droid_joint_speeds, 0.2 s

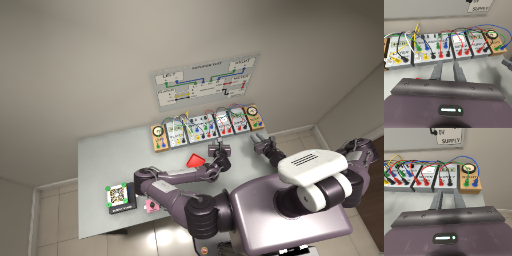R joints 47 56 -118 107 52 -35 -118, 469 -194 924, 87 16 -47, 18 -98 0, 27. L joints 48 41 -105 117 33 -66 -117, 454 42 978, 75 -14 -64, -18 -98 0, 27. Torso joints 875. Base. Camera 23 268 2067, 44 -9 -89, -19 -98 0

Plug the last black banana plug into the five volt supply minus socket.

[0.10, 0.33, -0.11, 0.69, 0.25, -0.13, -0.46, 0.76, 0.21, -0.04, -0.37, 0.17, 0.44, -0.15, -0.17, 0.76, -0.002, 0.000, 0.000, 0.00]
